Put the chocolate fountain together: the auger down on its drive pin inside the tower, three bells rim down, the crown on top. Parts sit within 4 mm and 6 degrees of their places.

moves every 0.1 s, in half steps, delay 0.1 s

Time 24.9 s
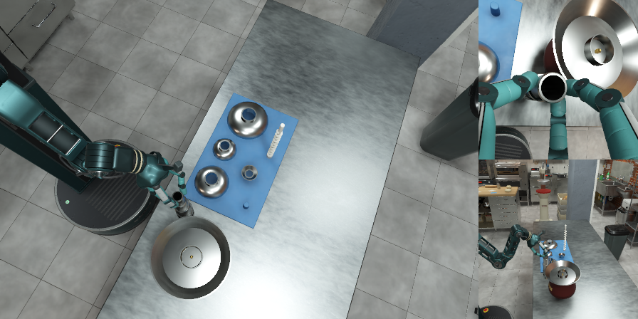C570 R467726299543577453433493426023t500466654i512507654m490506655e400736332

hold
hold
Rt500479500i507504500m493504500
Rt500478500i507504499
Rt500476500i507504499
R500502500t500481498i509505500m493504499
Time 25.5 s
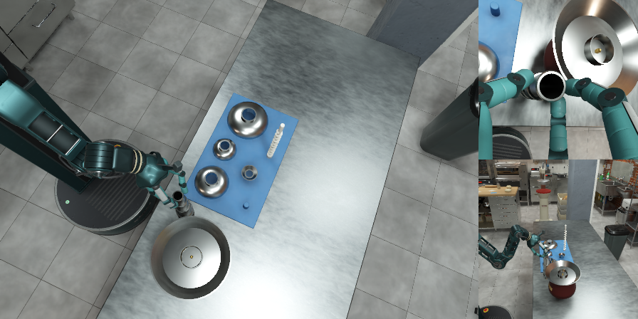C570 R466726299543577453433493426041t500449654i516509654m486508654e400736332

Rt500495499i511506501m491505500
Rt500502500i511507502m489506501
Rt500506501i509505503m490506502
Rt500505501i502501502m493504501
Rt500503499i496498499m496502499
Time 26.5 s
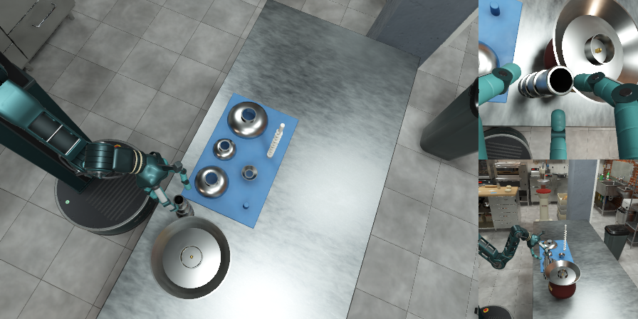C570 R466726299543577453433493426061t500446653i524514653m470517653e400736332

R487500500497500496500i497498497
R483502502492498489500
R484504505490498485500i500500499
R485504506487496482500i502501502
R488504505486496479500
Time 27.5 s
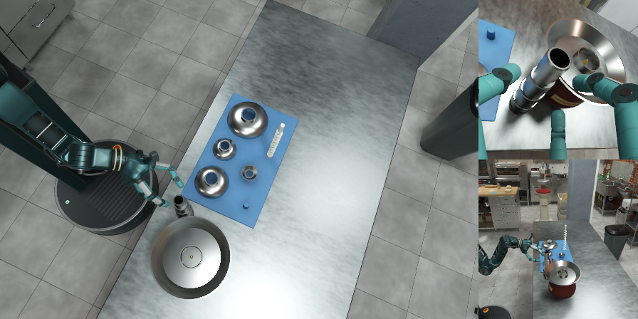C570 R460727301567547443436497423061t500446653i523514653m470517653e375750346

R488512505480494471500
R489512503480494471500
R490512501481496472500
R490514501482496474500
R493514501483496477500
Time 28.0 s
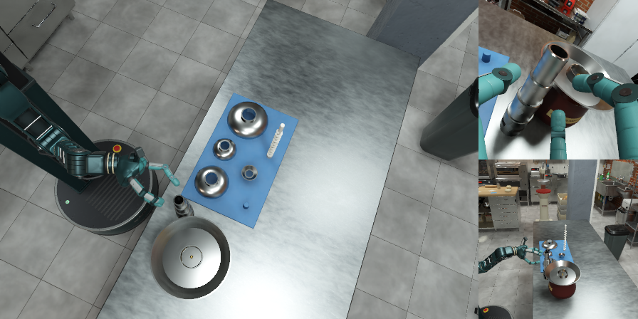C570 R458730302578518441440500420061t500446653i523513653m470517653e358753358

R494514499485496478500
R494512499487498482500
R496510500492498489500
R498506499494498494500
R500504500496500498500
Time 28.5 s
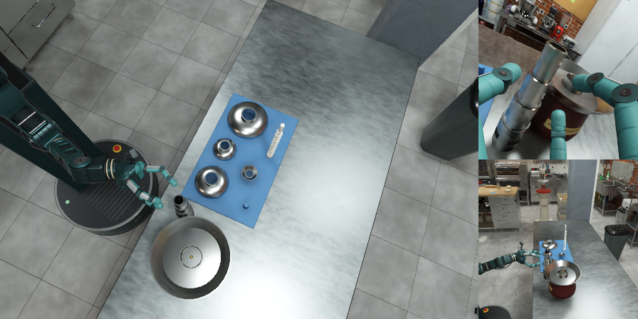C570 R457732302581501442442500419061t500446653i523513653m470517653e352753362

hold
hold
hold
R514500492501498498500
R529500484
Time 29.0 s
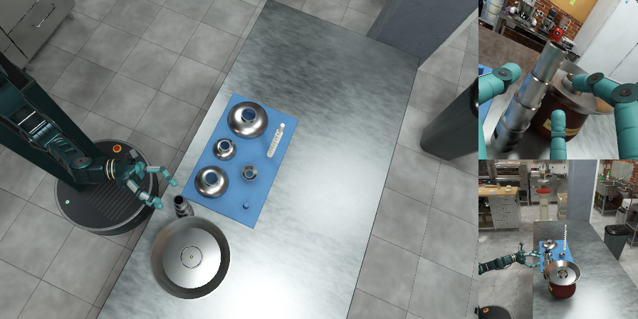C570 R458732302581500442442500419061t500446653i523513653m470517653e353753362

R541500475
R546500475
R539500483
R527500497
R514500503
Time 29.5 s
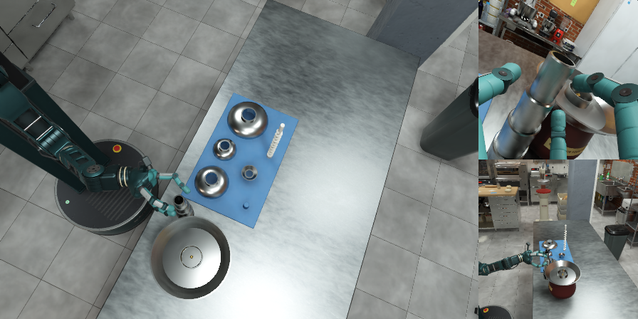C570 R468733297581500442442500419061t500446653i523513653m470517653e361753355

R504500502
hold
Rm500500499
Rt500512500
Rt500517502
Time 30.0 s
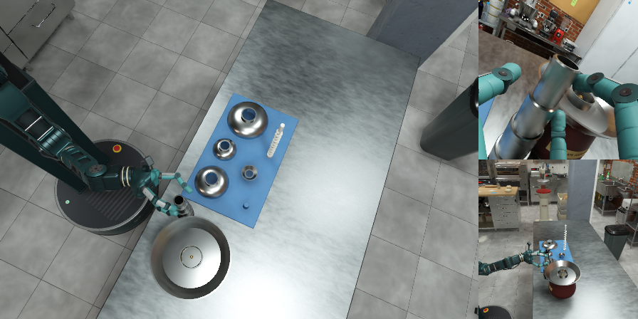C570 R468733297581500442442500419059t500448653i523514653m470517652e361753355

Rt500516502
Rt500515501
Rt500517499
Rt500518498
Rt500519497
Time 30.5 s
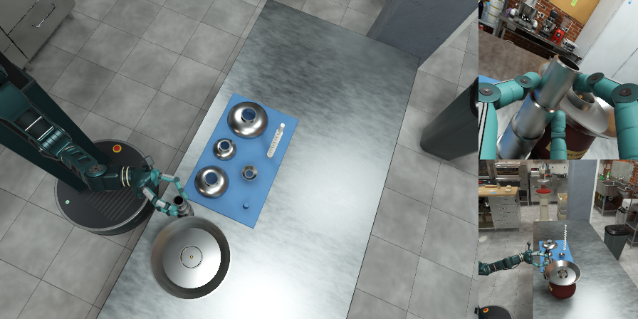C570 R468733297581500442442500419045t500470655i524514653m469518652e361753355

Rt500520495i500500499m501499501
Rt500520494i499499499m502499501
Ri497498498m504498501
Ri496498498m505497500
Ri494497498m506497499
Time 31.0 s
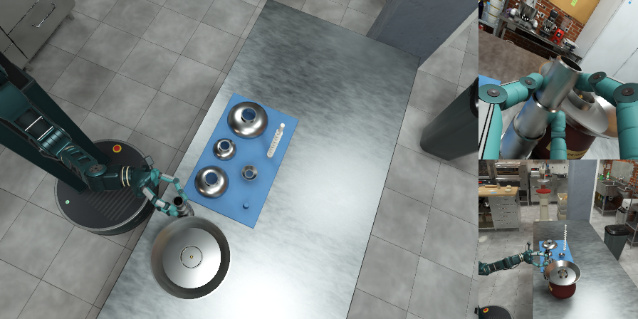C570 R468733297581501442442501419045t500472656i525514652m469518654e361753355

hold
Rt500513495i498499500m501499498
Rt500521491i497498500m502499497
Rt500528488
R500500500t500528488i495497500m504498497
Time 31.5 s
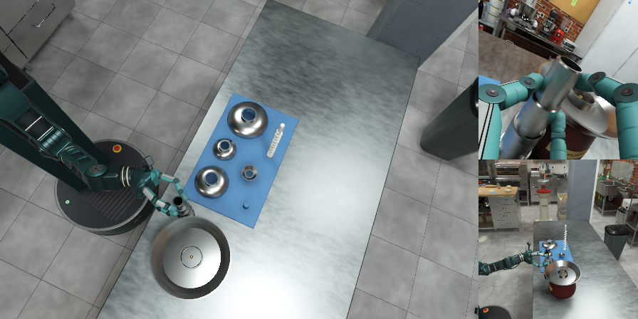C570 R468733297581500442442501419045t500472655i525515653m468518652e361753355

Rt500528487i494496499m505497498
Ri492496498m507496499
hold
hold
hold
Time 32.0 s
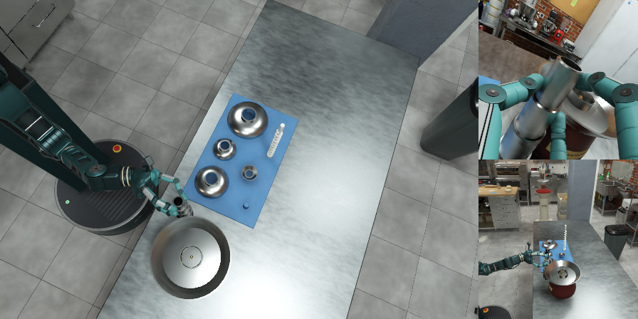C570 R468733297581500442442501419045t500473655i525514654m468518652e361753355

hold
R500484500
R501466503
R503438506
R504420514
R506408519
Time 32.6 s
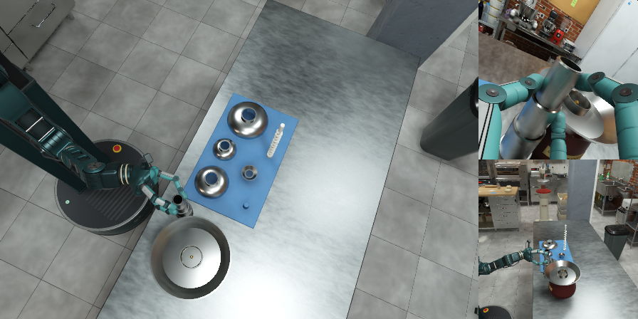C570 R469724298581501442442500419045t500473655i525514653m468518652e365753353

R506404522
R505400516499500497500
R504400509
R504404497
R502414483
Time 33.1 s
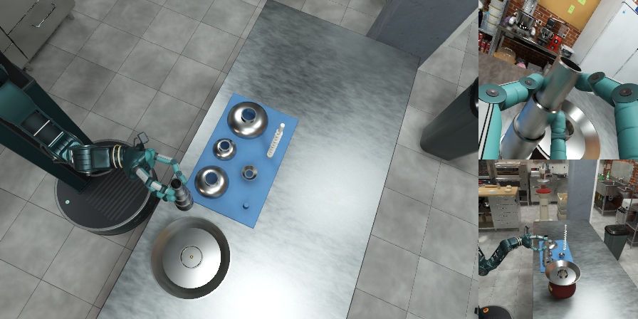C570 R470698302581500442442501419045t500473655i525514653m468518652e380748343

R506432455
R510452432
R510472414
R512486406
R514500403
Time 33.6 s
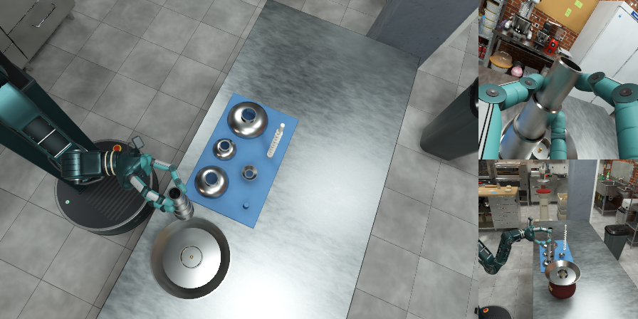C570 R473685286581500442442501419045t500473655i525514653m468518652e389740328

R513508405498500499500
R512518411
R511526422
R508528447
R503526474
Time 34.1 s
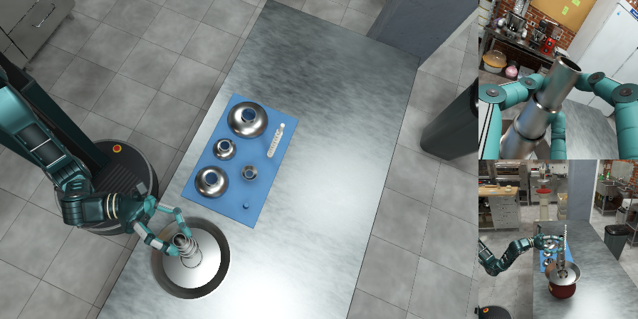C570 R476690263581499442442500419045t500473655i525514653m468518652e389736319

R499514493
R500504500
hold
hold
hold
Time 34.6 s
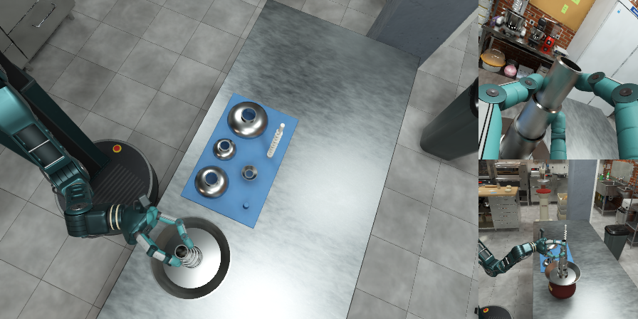C570 R477693260581499442442500419045t500473655i525514653m468518652e388736319

R501500503
R502504505
R502508505
R501510503
R500510500
R500510500
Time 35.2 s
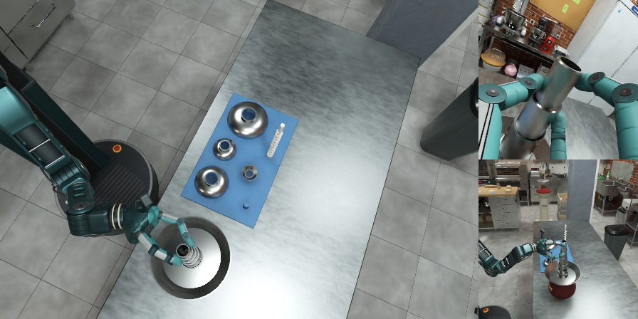C570 R477695261581499442442500419045t500473655i525514653m468518652e388737320

R498508499
R499508502
R499508502
R499510502
R499510502
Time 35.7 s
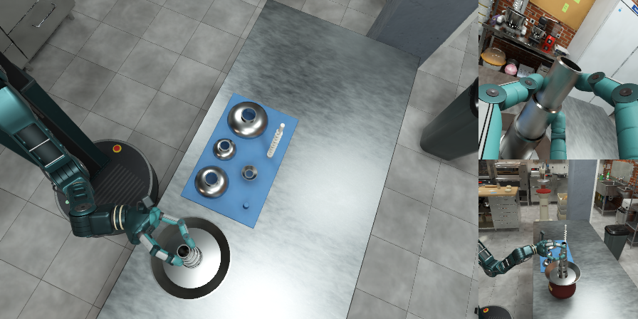C570 R477698261581499442442500419045t500473655i525514653m468518652e387738321

R498510499
R500508500
R499508502
R499508502
R499508502
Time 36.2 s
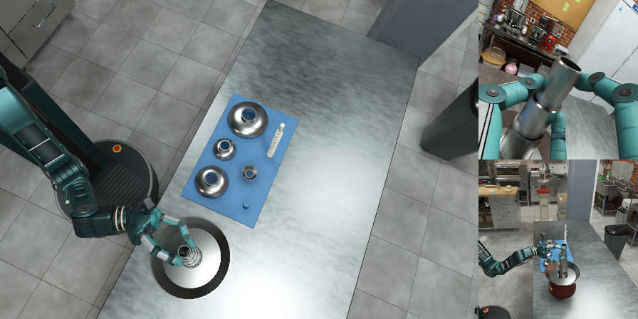C570 R477701261581499442442500419045t500473655i525514653m468518652e386739322

R498504499
hold
hold
hold
Rt500485499i506503500m494503500
Rt500476502i509505500m491505500
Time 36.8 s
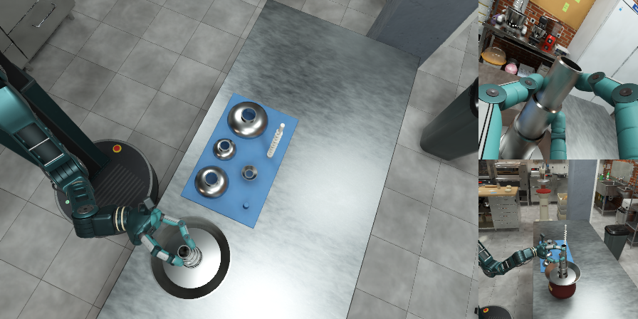C570 R477701261581499442442500419046t500471655i525514653m468518652e386739323

Rt500474502i510506499m488507499
R499502502t500474500i505503500m494503500
Rt500481497i499499500m502499500
Rt500486496i496498500m505497501
Rt500494497m505497501
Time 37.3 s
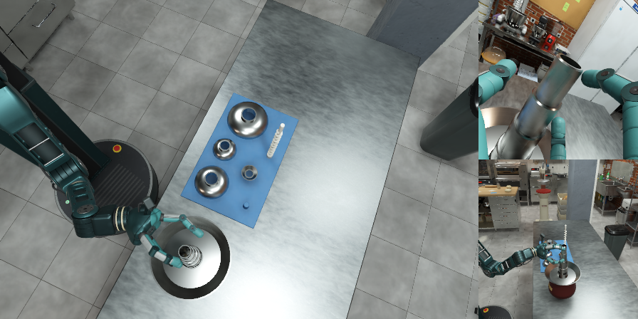C570 R477702261581499442442500419080t500435654i531518653m462522652e385739323

Rt500499498i497498499m503498500
Rm502499500
Rt500501500
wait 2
R488500500
R473500503
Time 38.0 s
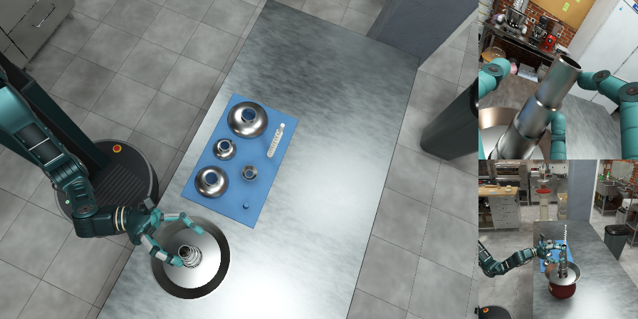C570 R476702261581499442442500419076t500434653i529517652m465520652e385740323

R456500517
R446498537
R453500552500498500500
R472504564
R500508580500496500500
